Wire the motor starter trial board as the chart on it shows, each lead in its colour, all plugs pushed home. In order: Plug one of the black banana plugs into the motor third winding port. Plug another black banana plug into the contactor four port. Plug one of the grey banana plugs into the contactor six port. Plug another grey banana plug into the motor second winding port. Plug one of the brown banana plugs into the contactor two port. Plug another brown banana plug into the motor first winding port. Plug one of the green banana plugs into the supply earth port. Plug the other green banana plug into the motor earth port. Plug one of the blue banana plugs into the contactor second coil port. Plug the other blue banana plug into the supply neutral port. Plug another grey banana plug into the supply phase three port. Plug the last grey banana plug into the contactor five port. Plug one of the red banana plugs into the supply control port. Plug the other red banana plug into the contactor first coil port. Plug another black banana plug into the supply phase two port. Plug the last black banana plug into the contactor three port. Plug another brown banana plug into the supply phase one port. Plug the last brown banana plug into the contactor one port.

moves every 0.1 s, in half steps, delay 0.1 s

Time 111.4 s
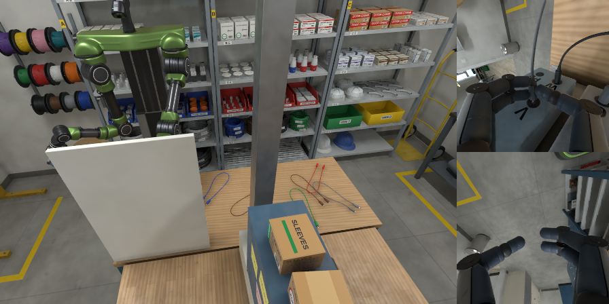C539 R248740514499597478600500497021t500480630i512518630m488518630e320716586 L375731423432570477572569496005t500512628i512489630m488490631e413681523

Lt500490494i500508495
hold
hold
hold
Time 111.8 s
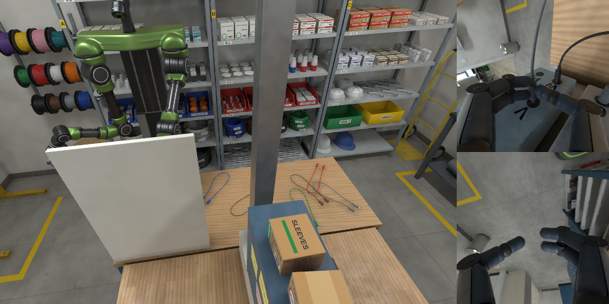C539 R248740514499598478600500497021t500480630i512518630m488518630e320716586 L375731423432570477572569496005t500511627i512489630m488490631e413681523

L504496494t500490494i500509495m500510494
L504496488m500511494
L506496482t500489493
L506496482
L505494480
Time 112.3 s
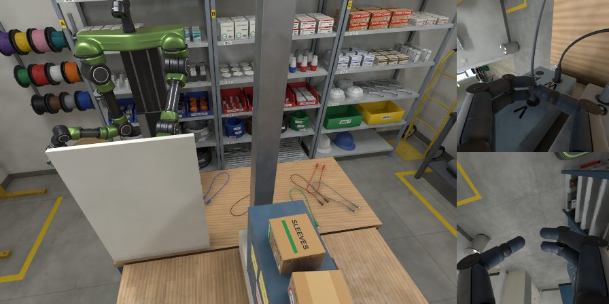C539 R248740514499597478600500497021t500480630i512518630m488518630e320716586 L375731422432570477572569496005t500511627i512489630m488490631e413680521

L505496478
hold
hold
L504496494
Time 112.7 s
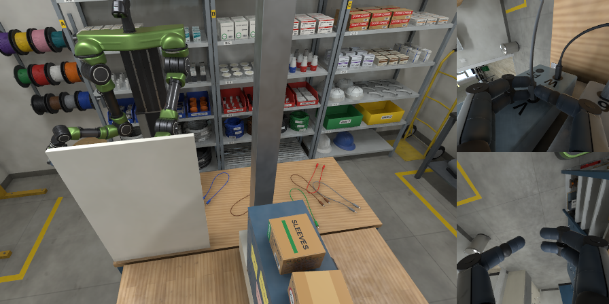C539 R248740514499597478600500497021t500480630i512518630m488518630e320716586 L376731421432570477572569496004t500511627i512489630m488490631e413677519

L502498500
hold
hold
hold
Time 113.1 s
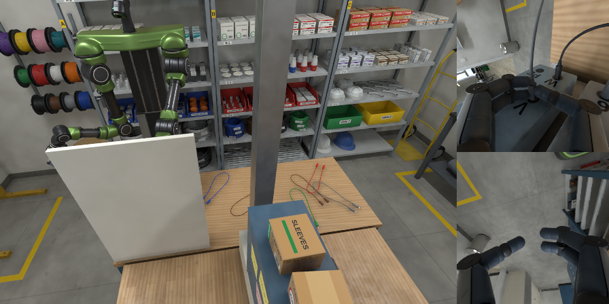C539 R248740514499598478600500498021t500480630i512518630m488518630e320716586 L376731421432570477572569496004t500511627i512489630m488490631e413678520

hold
R518496500500494500500 L502498500t500492496i500508496m500509495
R540492497500486500500 Lt500498499i500502498m500502497
R574484492502476500500 L502498502t500506502i500495500m500495499
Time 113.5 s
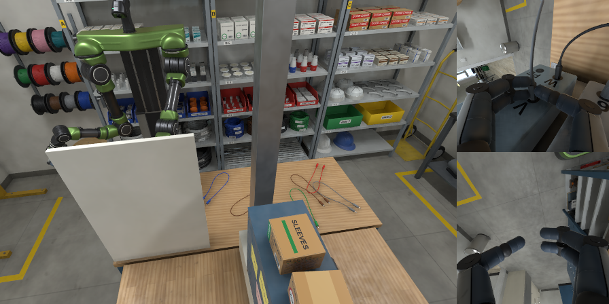C539 R248740514500598478600500498021t500480630i512518630m488518630e320716586 L376731421432570477572569496004t500511627i512489630m488490631e413678520

R604480489502466500500 Lt500509503i500493501m500492500
R628476487504456500500 L500498504t500509503i500493501m500492501
R640474486502452498500 L500498508m500495501
R644470486502450498500 L500496518t500502500i500498500m500498500
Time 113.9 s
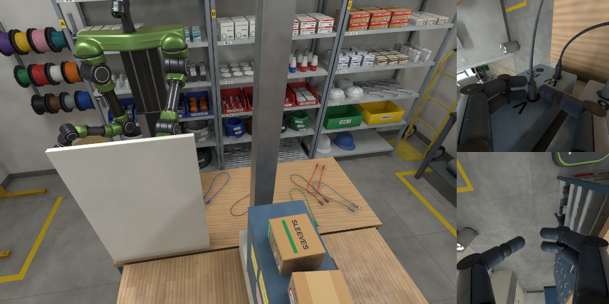C539 R263737511503598480599500516021t500480630i512518630m488518630e323715593 L376731421432570477572569496018t500518629i512483630m488483630e413678520

R646470486502450498500 L501494526
R648472484504448498500 L499492542t500499500
R648472484504448498500 L499490554
R648472484502448498500 L500490570
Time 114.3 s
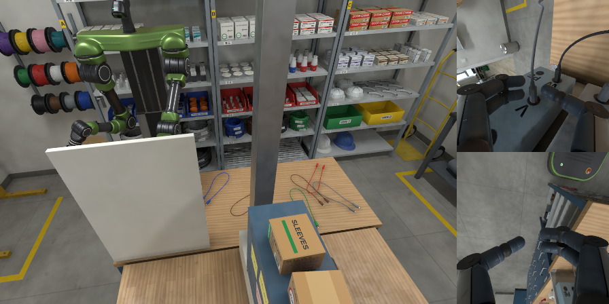C539 R288733508508598483590500543021t500480630i512518630m488518630e320713601 L376730424432570477572569496022t500520630i512481630m488481631e413683524

R648472484502450498500 L502488582
R648472482502450498500 L510488594500500498500
R648472484502450500500 L525488601498500498500
R650472482502450500500 L549492603496498494500
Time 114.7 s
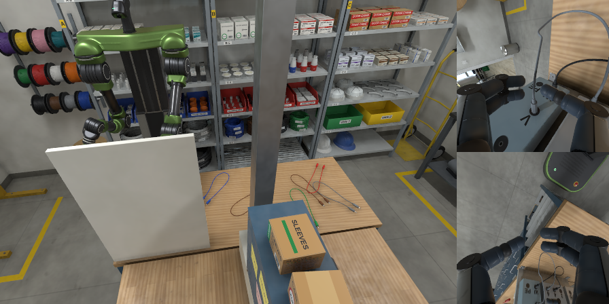C539 R312728505512599488574499567021t500480630i512518630m488518630e312714600 L376728437433570476573568496022t500520630i512481630m488481630e414694535

R650474484502450500500 L573498602494496492500
R650480484502450498500 L593504600492494488500
R652488484502448498500 L607508599492492486500
R652500482502448500500 L613510599492490484500
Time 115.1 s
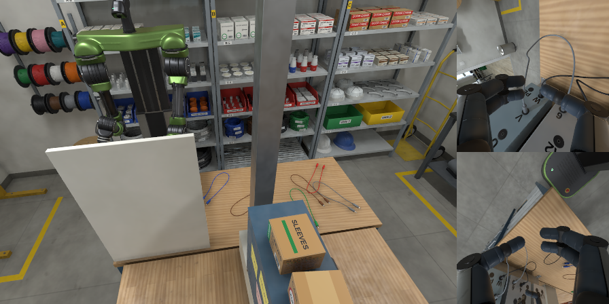C539 R336724502514599493552499586021t500480630i512518630m488518630e310716588 L386728453437572472576565495022t500520630i512481630m488481630e418705551

R650508482502450500500 L615510599492490484500
R650512482502450500500 L615512599494490482500
R650516482502450500500 L615512597494490482500
R650516482500450500500 L615512597495490480500
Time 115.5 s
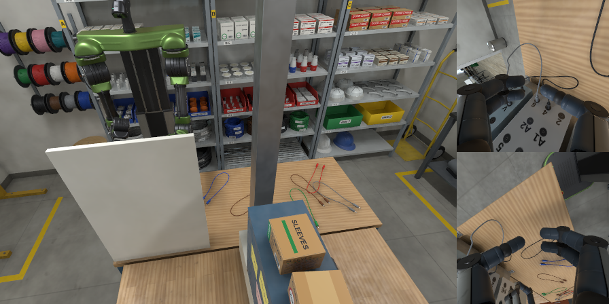C539 R362725499514599498524498597021t500480630i512518630m488518630e316716576 L406730469445576465582558497022t500520630i512481630m488481630e423712569

R650518482500450500500 L613512597497490480500
R650518482500450500500 L613510597499490480500
R650518482500450500500 L613510597499490478500
R650518482500450498500 L613510595501490478500
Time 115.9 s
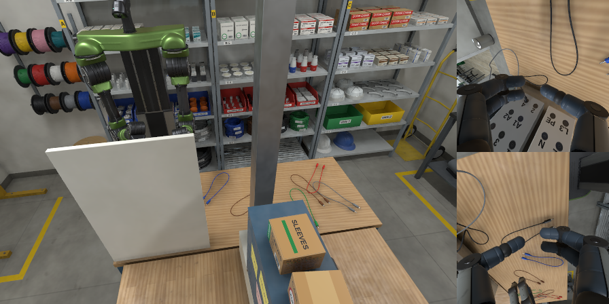C539 R386728496512599503496497600021t500480630i512518630m488518630e327714566 L425732485456580460588548501022t500520630i512481630m488481630e425716585

R648518482498450498500 L613512595501490478500
R648516482498450498500 L613512595503490478500
R648516482498450500500 L611512597505488478500
R644516482498452498500 L611510597507488478500
